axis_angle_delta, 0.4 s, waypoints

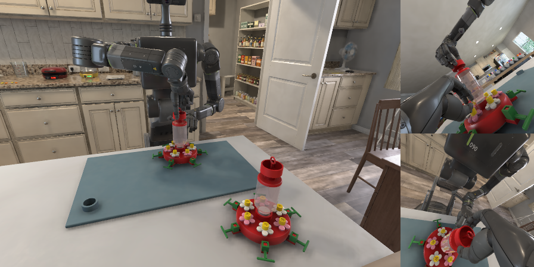R 379 -26 204, 0 -1 -100, -89 45 0, 43, tips 16 18 124, 24 76 125, 6 76 125, -10 40 60, -21 40 54. L 340 4 81, 80 -25 -54, -52 15 -84, 2, tips 15 -40 123, 24 -56 125, 6 -56 125, -10 -40 66, -21 -39 59. Base. Camera 1160 -194 462, -87 29 -39, 31 95 2

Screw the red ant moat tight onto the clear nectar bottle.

right position: 0.2 0.0 -0.2; rotation: 0.00 0.00 -1.00 45.8; gripper: 2.8; thumb: 0.1 2.7 -0.7; index: -0.2 -1.4 -0.2; middle: -0.1 -1.5 -0.4; ring: 0.0 0.1 -0.3; little: 0.0 0.1 -0.2
left position: 0.0 0.0 -1.0; rotation: 0.50 0.86 -0.10 0.9; gripper: 3.3; thumb: -0.2 3.2 0.4; index: -0.1 -0.1 0.1; middle: 0.0 0.0 0.0; ring: 0.0 0.0 -0.1; little: 0.0 0.0 0.0
base: 0.0 0.0 0.0
